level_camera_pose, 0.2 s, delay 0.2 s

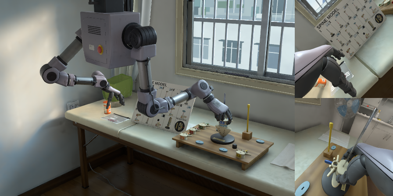R 400 697 1778, 21 95 22, 74 -1 -67, 46, tips 15 15 124, 23 76 126, 5 76 125, -12 43 56, -28 40 51. L -215 721 2129, 0 100 0, -79 0 -61, 96, tips 15 12 123, 26 -105 124, 5 -106 125, -16 -106 122, -40 -102 103. Base. Camera 866, 0 30 95, 100 1 0
R600674694521595522574499433046t500500500i500500500m500500500r500500500l500500500 L446680782500600500421500439096t500500500i500500500m500500500r500500500l500500500 B500500500

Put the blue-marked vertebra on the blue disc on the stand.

R600674694521595523574499433055t500495500i501506500m500506500r500500501l500500501
